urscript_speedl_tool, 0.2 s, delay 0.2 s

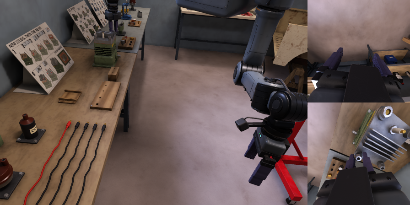R -244 458 1520, 0 100 0, -81 0 -58, 26. L 324 481 408, -11 99 -6, -26 -9 -96, 94. Base. Camera 673, 5 57 82, 100 -8 0

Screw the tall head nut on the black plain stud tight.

speedl(in_tool([0.001, -0.002, 0.001, 0.00, 0.01, -2.18]), a=5) # right
rq_move(184) # right
speedl(in_tool([0.000, 0.000, 0.000, 0.00, 0.00, 0.00]), a=5) # left
rq_move(0) # left
set_base([0.000, 0.000, 0.00])
